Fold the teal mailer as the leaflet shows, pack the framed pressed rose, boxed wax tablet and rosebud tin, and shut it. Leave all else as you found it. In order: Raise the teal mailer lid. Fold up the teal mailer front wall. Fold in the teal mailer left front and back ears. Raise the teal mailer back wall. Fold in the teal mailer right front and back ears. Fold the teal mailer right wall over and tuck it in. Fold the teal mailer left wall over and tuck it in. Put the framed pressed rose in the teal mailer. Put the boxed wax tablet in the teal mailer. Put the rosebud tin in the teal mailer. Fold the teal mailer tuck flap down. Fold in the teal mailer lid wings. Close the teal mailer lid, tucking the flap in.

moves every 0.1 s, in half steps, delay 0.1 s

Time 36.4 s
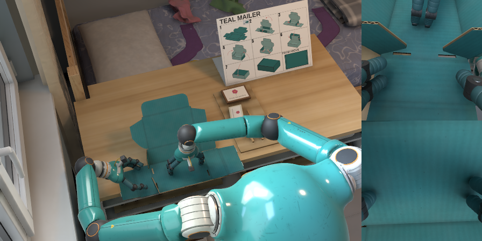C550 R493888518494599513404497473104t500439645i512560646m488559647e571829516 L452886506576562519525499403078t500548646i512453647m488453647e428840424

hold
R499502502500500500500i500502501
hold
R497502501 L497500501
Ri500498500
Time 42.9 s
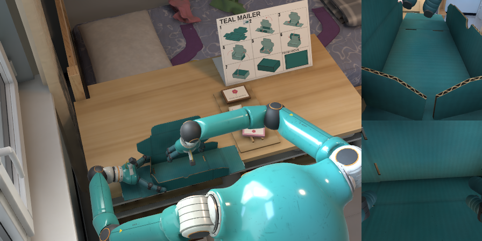C550 R493867518489594531404497474103t500439646i512560647m488559647e572819520 L469886511592531523524500403126t500584640i512434648m488435647e436854427

hold
hold
Lm500532502
hold
R500502500502500501500
R489470503522500505500 L498506499
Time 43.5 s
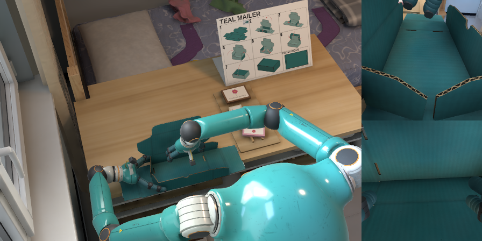C550 R493867518489594532404497474103t500439646i512560647m488559647e572819520 L469885511592531523524500403126t500584640i512435648m488436647e436854427

R473426506551498510500 L494506498500498500500
R466420527551498510500 L492506499
R469448557530500505500 L492508499500496500500
R474482580510500501500 L496510501
R475500586504500501500 L498510499
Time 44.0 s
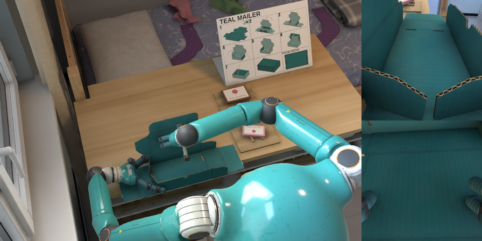C550 R486853527483579558404500473103t500439646i512560647m488559647e567810518 L468886511592530525526500403126t500585639i512435648m488436647e436854427

R479514577
R485522560
R498508508m500500499
R515484446e504490506
R542482427495494509500
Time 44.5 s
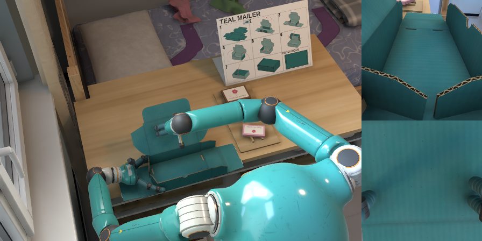C550 R483854539483579559404500473104t500439646i512560647m488560646e567810518 L468886511592530525526500404126t500585639i512434648m488436647e437854427

R571498449490486518500t500500499
R596512474485478529500
R614518490480472536500m500500501
R620520498475470538500
R615522501474472536500
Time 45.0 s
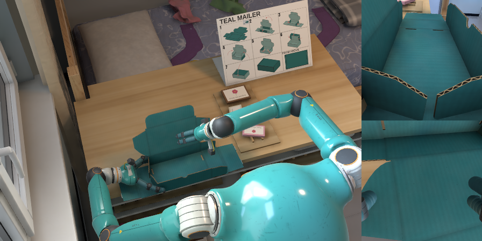C550 R505854529455578544413474457104t500439645i512560647m488561646e594816531 L467886511592530525526500404126t500585639i512435648m488436647e436854427

R601522501474478529500
R567520500474492517500
R540518500472504508500
R523516499466518508500
R523516499461528511500
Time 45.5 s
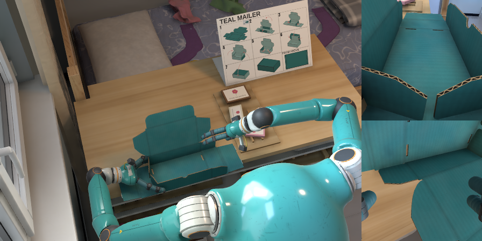C550 R524859528437575522425448460104t500439645i512560647m488560647e633826530 L468886511592530525526500404126t500585639i512435648m488436647e436854427

R523516499453538514500
R521514500446546516500e532530479
R519514500440554518500
R517514499435560519500
R517516499430564522500
